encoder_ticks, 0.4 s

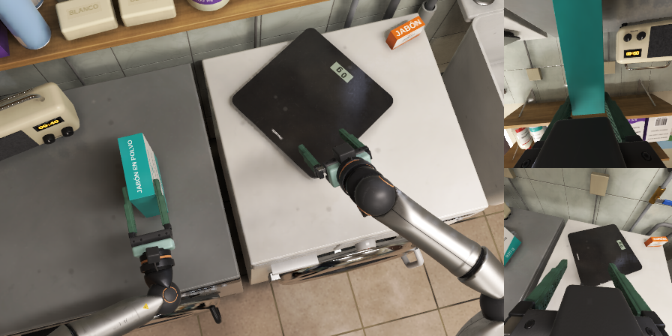R joints 118 50 -104 93 -98 60 -141, 614 -247 241, 69 10 -71, 15 -99 0, 80. L joints 105 31 -126 110 -5 -77 -58, 620 140 188, 100 1 2, -1 100 0, 54. Torso joints 295. Camera 311 -18 1304, 26 -7 -96, -24 -97 0
3395,2616,861,3104,935,2733,440,80,3241,2400,617,3300,1986,1169,1385,54,295

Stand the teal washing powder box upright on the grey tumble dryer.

3396,2617,861,3106,935,2733,440,80,3201,2406,636,3291,1947,1157,1377,44,294
